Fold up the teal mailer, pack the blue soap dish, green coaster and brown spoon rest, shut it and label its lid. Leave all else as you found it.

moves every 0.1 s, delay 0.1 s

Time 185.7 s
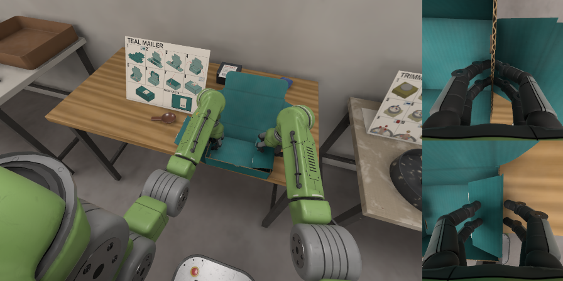C553 R555661366502595530596507474040t518472647i518528647m482528647r482472647e551610270 L499673380502600507404500527000t518506647i518492647m482493646r482507646e470621304

L502505499
L504508498501500503500
L505510498502500506500
Rm500499500 L506511497502500509500
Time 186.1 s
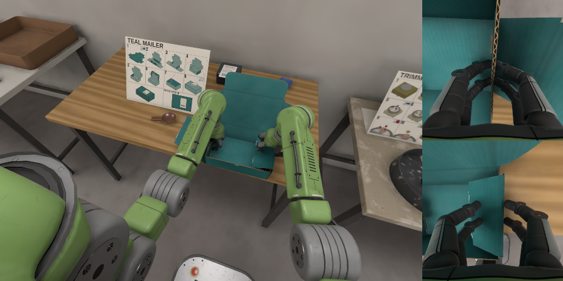C553 R556661366502595530596507474040t518472647i518528647m482529647r482472647e551610271 L500675380499600508404497527000t518506647i518492647m482493645r482506646e472622305

L507512497502500511500t501488494r500485493
L507512497503500512500
Rm500498500 L506510497503500511500
L504510497502500509500
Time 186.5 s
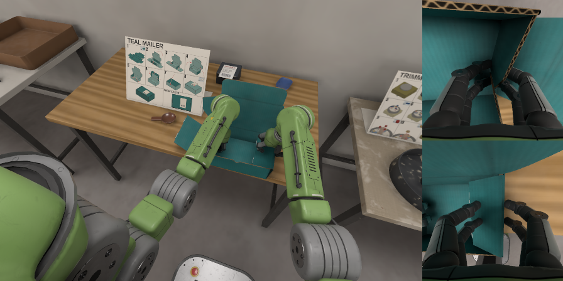C553 R555661366502595530596507474040t518472647i518528647m482529647r482472647e551610271 L503677380484598512405482526000t517507647i518493646m482493645r482507646e477622304

L502512497501500506500i500515493m500514494
L500512498
R500500501m500497499
hold
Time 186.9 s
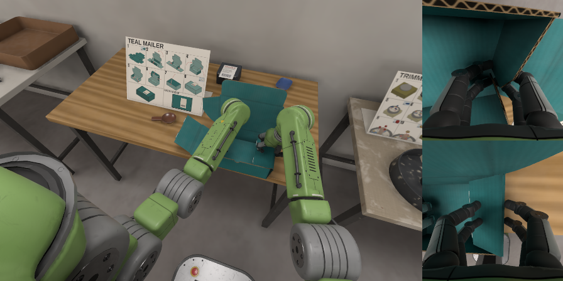C553 R556661367502595531596507474040t518472647i518528647m482529647r482472647e551610272 L504678380478596514407475526000t518508647i518494645m482494645r482508646e479622305

hold
R498503499500500502500t500498500i500501500m500500499r500498500
R496506498500501504500
R495508497499501505500t500498500i500501500
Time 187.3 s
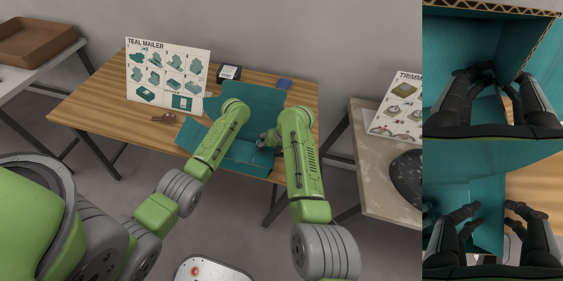C553 R555662367499595531596509473043t518471647i518530647m482530646r482471647e551610271 L504678380478596514407475526000t518508647i518495645m482494645r482509646e479622305

R495509498500501504500r500499500
R496510500504501499500
R497511502509501494500i500498499m500497500
R498511504512501492500m500496500
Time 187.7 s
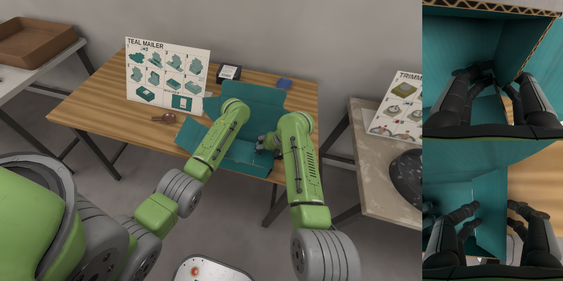C553 R554666366501593536596510472045t518470647i518532647m482532646r482469647e550613267 L504678380478596514407475526000t518508647i518495645m482495645r482509647e479622305

R499510505513501492500t500497500i500501499m500499500r500497499
R499508505512501492500 L499511498499500501500
R500508505511501492500m500500501r500497500
R501508505511500492500m500500501r500499500
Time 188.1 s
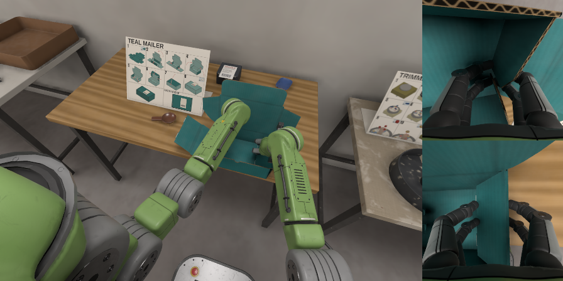C553 R554668369511585551596504472049t518467647i518533646m482532647r482465646e549619260 L504678380477596515407474525000t518508647i518495645m482495645r482509647e479622306

R502508505511500493500t500497500i500503500m500503500r500498500
R504507503509500495500t500495500i500505500m500506499r500496500
R507506501508501496500t500495500
R509505500507501497500r500498501
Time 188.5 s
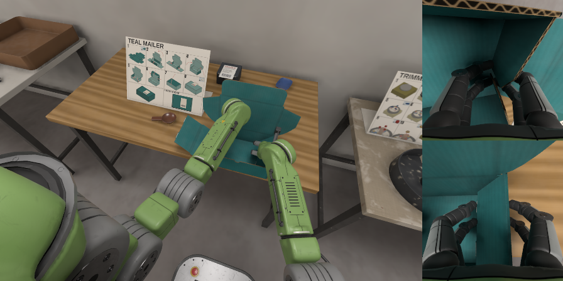C553 R556670370517577562596501472057t518463647i518537646m482537646r482459646e549623255 L504678380477596515407474525000t518508647i518495645m482495645r482509647e479622305

R508506499507500497500
R507511499506500497500r500504501
R505517499505500498500r500506500
R503517500505500498500r500508500
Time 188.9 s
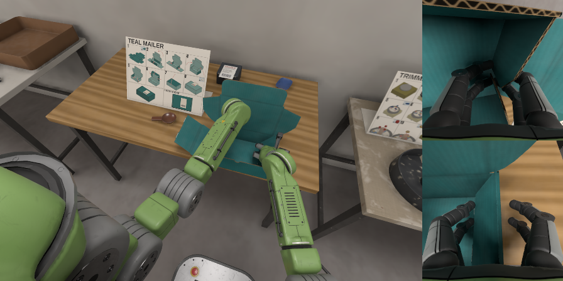C553 R558674370519570568596501472060t518462647i518538646m482538646r482456647e549626251 L504678380477596515407474525000t518508647i518494645m482495645r482509647e479622306

R501517499504500498500r500508500
R501522498504500498500t500503499i500496500m500496500r500505499
R502525498505500498500t500500499i500500501m500500501r500505500
R503525498t500499500r500505499
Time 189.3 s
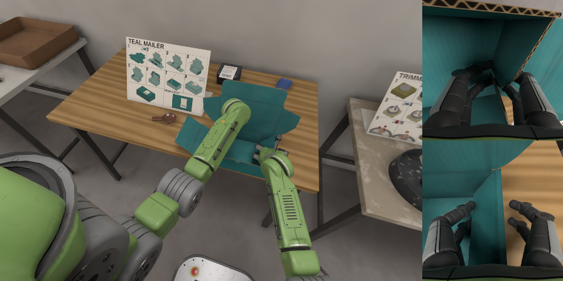C553 R558674371519569570596501473056t518463646i518536646m482537646r482459647e549627251 L504678381477596515407474525000t518508647i518494645m482494645r482509647e480622306

Rr500505499
Ri500501500r500505500
hold
Rt500503500i500497499m500497499r500502500
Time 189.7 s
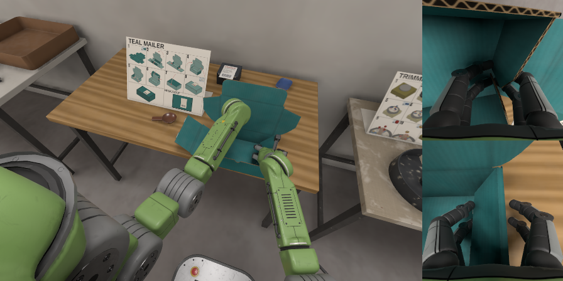C553 R558675371519570569596501472060t518461646i518538647m482538647r482462647e549627252 L504678381478596515407474525000t518508647i518494645m482494645r482509647e480622306

R507522497507500499500t500508500i500495500m500495499r500499500
R508521497t500510500i500495500m500495500r500499500
R509521497507500499500t500505500i500495500m500495500
R509522497t500499500i500495500m500495500
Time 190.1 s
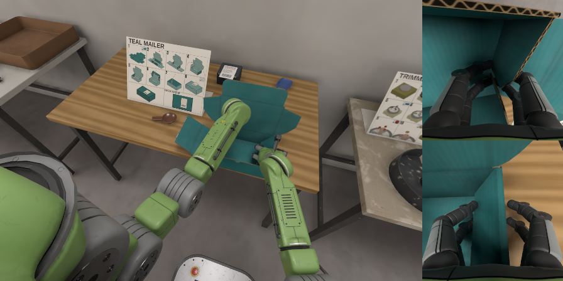C553 R558675371520570569596501471049t518468647i518533647m482533647r482460647e550627252 L505678381478596515407475525000t518508647i518494645m482494645r482509647e480622306

R509522496506499500500i500495500m500495500
Ri500495500m500495500 L499512498499500501500
Ri500495500m500495500
Ri500495500m500495500r500501500
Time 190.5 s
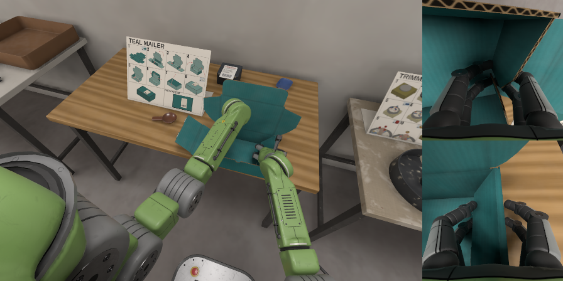C553 R559675371520569569595502470045t518465647i518527647m482527647r482459647e550627251 L505678381478596515407475525000t518508647i518494645m482494645r482509647e480622306

Ri500495500m500495500
Ri500495500m500495500r500501500
Ri500495500m500495500
Ri500495500m500495500
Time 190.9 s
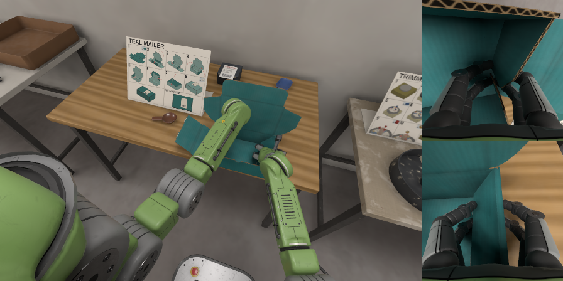C553 R559675371521569569595502470040t518465647i518521647m482521647r482459647e550627251 L505678381478596515407475525000t518508647i518494645m482494645r482509647e480622306

Ri500495500m500495500r500501500
Ri500498500m500495500
Rt500504499i500496498m500496498r500505499
Rt500509498i500489496m500490496r500512498
Rt500513497i500484493m500484493r500519497
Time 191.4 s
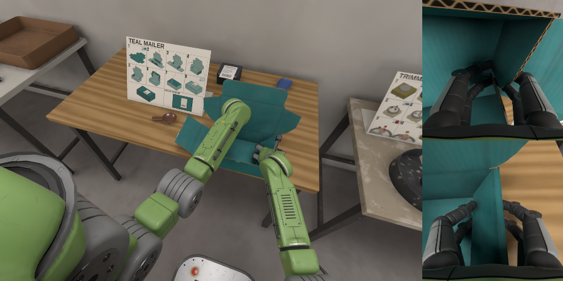C553 R559675371521569569595502469037t518466646i518519646m482519647r482459646e550627252 L505678381478596515407474525000t518508647i518494645m482494645r482509647e480622306

Ri500484494
hold
hold
hold
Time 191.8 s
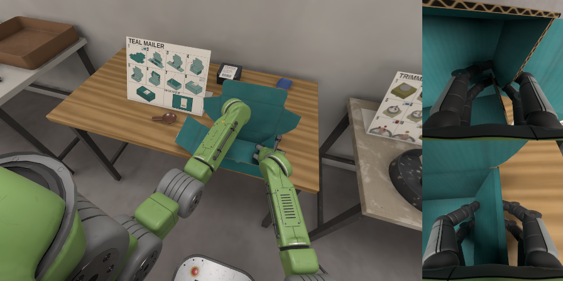C553 R559675371521569569595502469030t518471645i518517646m482518646r482463647e549627252 L504678381478596515407474525000t518508647i518494645m482494645r482509647e480622306

R506522497505497498500t500510498i500482493m500482493r500518496
R505521497505497496500t500512497i500479491m500479491r500521495
R503520498504496496500i500479491m500479491r500521495
R501520498504496497500i500479491
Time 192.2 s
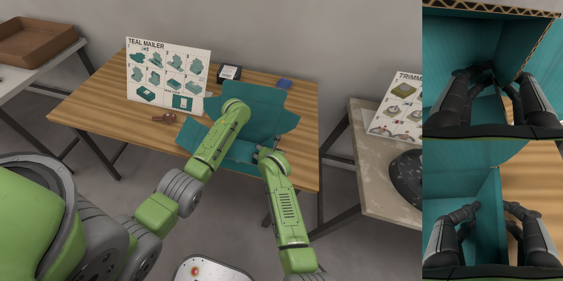C553 R558675371524569568595498469021t518479644i518516646m482516646r482472645e549627253 L504678381477596515407474525000t518508647i518494645m482495645r482509647e480622306

Rt500501500r500509498
Rr500505499
hold
R499519499
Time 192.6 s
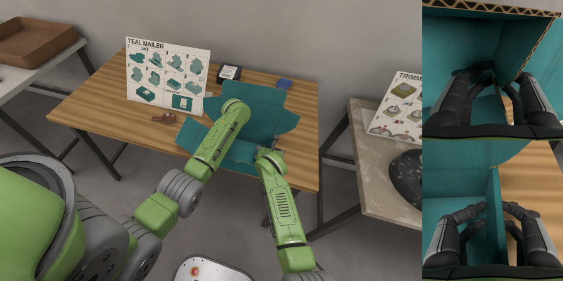C553 R559675371526569567595495468016t518482643i518515645m482514645r482481643e548627253 L504678381477596515407474525000t518508647i518494645m482495645r482509647e479622306

Rr500503499
R501502502500500500500 L501501502500500500500
hold
Ri500484492
hold
